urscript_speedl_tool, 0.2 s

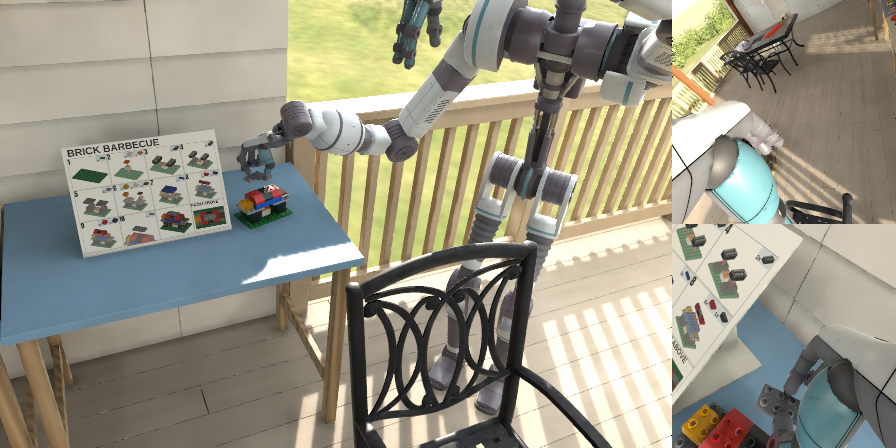R -196 914 1606, -10 99 -11, -80 -1 60, 14, tips 25 33 134, 26 79 135, 9 55 79. L 179 326 1099, 0 100 0, 54 0 84, 119, tips 21 14 152, 30 -130 154, 6 -130 154. Base. Camera 1803, 4 56 83, 100 -7 0

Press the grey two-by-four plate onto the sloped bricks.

speedl(in_tool([0.026, -0.164, -0.001, -0.08, 0.01, 0.70]), a=5) # right
rq_move(255) # right
set_thumb([0.000, 0.000, 0.000]) # right
set_index([0.000, 0.000, 0.000]) # right
set_middle([0.000, 0.000, 0.000]) # right
speedl(in_tool([0.000, 0.000, 0.000, 0.00, 0.00, 0.00]), a=5) # left
rq_move(0) # left
set_thumb([0.000, 0.000, 0.000]) # left
set_index([0.000, 0.000, 0.000]) # left
set_middle([0.000, 0.000, 0.000]) # left
set_base([0.000, 0.000, 0.00])
